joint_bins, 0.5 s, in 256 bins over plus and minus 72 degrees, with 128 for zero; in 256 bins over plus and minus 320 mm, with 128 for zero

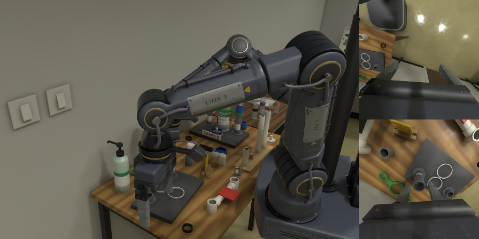R joints -9 55 19 82 -40 59 16, 522 -28 138, 0 0 -100, -51 86 0, 47. L joints 29 4 -3 92 -17 73 -28, 349 470 324, 0 0 -100, 0 100 0, 110. Torso joints 524. Base. Camera 106 974 791, 32 -84 -43, -93 -36 1

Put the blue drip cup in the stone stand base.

145 112 129 150 127 125 119 167 128 128 128 128 128 128 128 255 128 128 128 128
